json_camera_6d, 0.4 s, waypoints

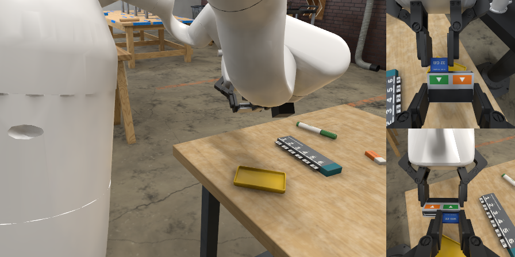R 161 -62 728, -14 17 98, 99 -4 15, 23. L 137 -66 796, 10 88 -46, -99 5 -13, 59. Camera 435, 1 -91 -42
{"right": {"position": [0.161, -0.062, 0.728], "rotation": [-0.067, -0.984, 0.164, 0.988, -0.043, 0.147], "gripper": 0.023}, "left": {"position": [0.137, -0.066, 0.796], "rotation": [0.093, -0.473, -0.876, -0.990, 0.046, -0.130], "gripper": 0.059}}

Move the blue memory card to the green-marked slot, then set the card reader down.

{"right": {"position": [0.159, -0.060, 0.740], "rotation": [-0.068, -0.984, 0.165, 0.988, -0.043, 0.147], "gripper": 0.000}, "left": {"position": [0.137, -0.067, 0.795], "rotation": [0.091, -0.475, -0.875, -0.991, 0.046, -0.129], "gripper": 0.049}}
